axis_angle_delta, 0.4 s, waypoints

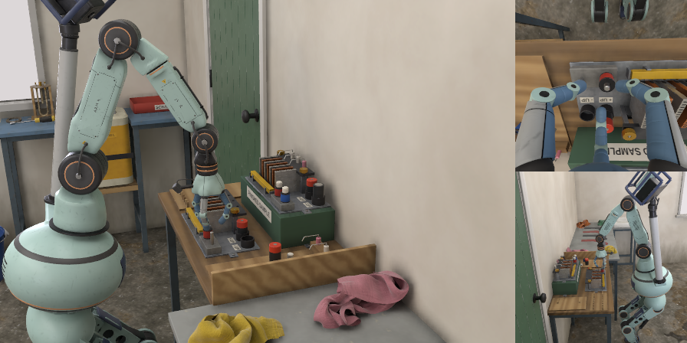R 296 -89 78, 1 -2 -100, 53 85 -1, 50, tips 0 -33 147, 28 16 146, -29 17 147. Base. Camera -87 -1645 782, 31 89 -33, 94 -33 -1

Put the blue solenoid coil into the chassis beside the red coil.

position: 7.9 -12.2 2.9; rotation: 0.04 0.01 -1.00 13.7; gripper: 5.1; thumb: 0.0 -0.1 0.0; index: 0.0 0.0 0.0; middle: -0.1 0.1 0.0
base: 0.0 0.0 0.0
